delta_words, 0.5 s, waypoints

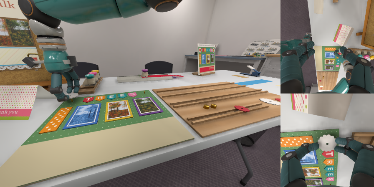R -245 143 296, 0 100 0, -25 0 97, 37, tips 0 -28 130, 12 26 131, -12 25 131. L -361 -116 130, 0 100 0, -24 0 97, 67, tips 0 43 146, 12 -41 146, -12 -41 146. Base. Head -14 24. Camera 929, 0 41 91, 100 0 0

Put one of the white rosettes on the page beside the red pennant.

R down 7 tipnear 1 close 15t500502499i500500500m500498500 L right 0 tipaway 0 open 1t500500500i500500500m500500500 B500500500 E503499
